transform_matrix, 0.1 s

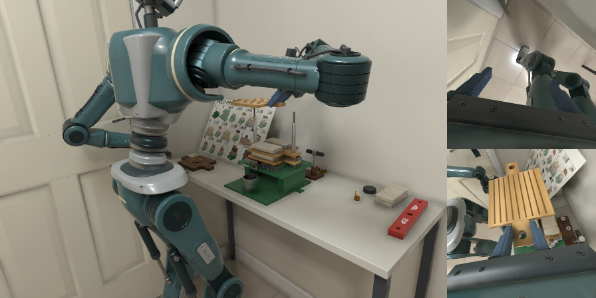R 342 -184 1093, 1 74 -67, 100 -2 -1, 33. L 119 270 716, -3 -11 -99, 29 -95 9, 110. Base. Camera -377 -803 1239, 59 75 -30, 77 -63 -7
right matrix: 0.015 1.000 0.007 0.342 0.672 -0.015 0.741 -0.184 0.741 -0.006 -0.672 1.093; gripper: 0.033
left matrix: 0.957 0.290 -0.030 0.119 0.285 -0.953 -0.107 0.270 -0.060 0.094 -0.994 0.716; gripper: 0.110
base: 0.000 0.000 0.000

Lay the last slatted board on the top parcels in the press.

right matrix: 0.009 1.000 0.001 0.347 0.672 -0.007 0.741 -0.213 0.741 -0.006 -0.672 1.089; gripper: 0.000
left matrix: 0.957 0.290 -0.029 0.119 0.285 -0.952 -0.108 0.270 -0.059 0.095 -0.994 0.716
